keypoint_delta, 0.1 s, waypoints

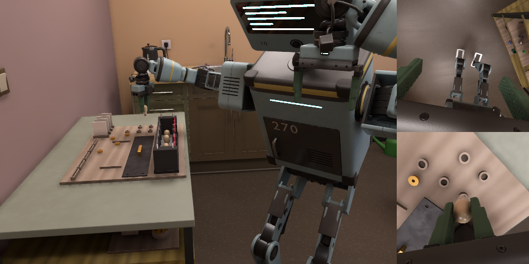R -270 420 1498, -1 100 1, 52 0 85, 23. L 277 192 710, 0 100 0, -78 0 63, 110. Base. Camera 546, -1 34 94, 100 3 0

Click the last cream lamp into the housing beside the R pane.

R529470467514500519491500480 L500499500500501500500501500 B500500500
